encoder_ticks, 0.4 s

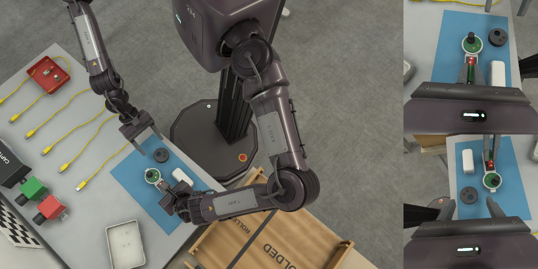R joints 72 20 -114 92 -27 5 -127, 361 109 916, -16 62 -76, 97 24 0, 73. L joints 59 75 -106 97 -22 21 -145, 392 272 888, 16 -62 -76, -97 -26 0, 13. Torso joints 876. Base. Camera 411 540 2033, -19 -31 -93, -86 51 1
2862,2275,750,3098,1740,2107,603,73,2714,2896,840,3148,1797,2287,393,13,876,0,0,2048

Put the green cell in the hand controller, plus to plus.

2855,2259,745,3089,1740,2102,599,73,2714,2894,840,3148,1798,2283,392,25,876,0,0,2048
